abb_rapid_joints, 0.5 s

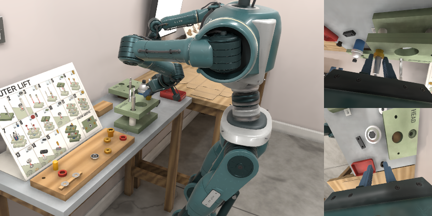R joints 85 70 -99 96 -94 76 -54, 444 -407 143, 0 -1 -100, 99 -17 0, 30. L joints 81 -11 -120 98 -155 68 -74, 383 -172 97, 63 -36 -69, 50 87 0, 28. Torso joints 446. Base. Camera -30 1163 687, 23 -88 -43, -96 -28 7
T_ROB_R: MoveAbsJ [85.1,70.1,-99.4,95.7,-93.8,76.5,-54.2], vmax, fine, tool0;
T_ROB_R: g_MoveTo 30.2;
T_ROB_L: MoveAbsJ [80.9,-11.0,-120.3,97.7,-154.6,68.3,-73.8], vmax, fine, tool0;
T_ROB_L: g_MoveTo 27.6;
Set_torso [446.0];
Set_base [0.0,0.0,0.0];

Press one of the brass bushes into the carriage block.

T_ROB_L: MoveAbsJ [79.6,-11.3,-121.5,96.4,-155.9,67.6,-73.2], vmax, fine, tool0;
T_ROB_L: g_MoveTo 0.0;
